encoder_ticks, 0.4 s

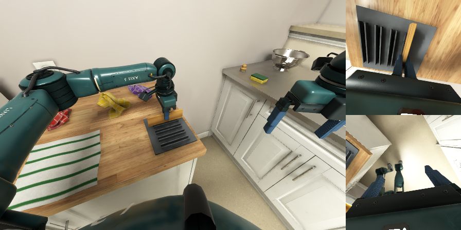R joints 110 63 -87 121 -72 103 -121, 361 -255 348, 0 -1 -100, 1 -100 1, 110. L joints 88 25 -89 83 -92 90 -2, 516 100 209, 0 1 -100, 86 50 1, 7. Torso joints 412. Base. Head 8 42. Camera 112 12 587, 73 10 -67, 14 -99 0
3302,2767,1056,3421,1234,3221,675,110,3053,2334,1030,2995,1002,3072,2029,7,412,0,0,2048,2140,2527

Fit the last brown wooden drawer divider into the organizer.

3302,2766,1056,3421,1234,3221,676,110,3115,2351,1067,2991,1049,3140,1965,0,412,0,0,2048,2142,2526
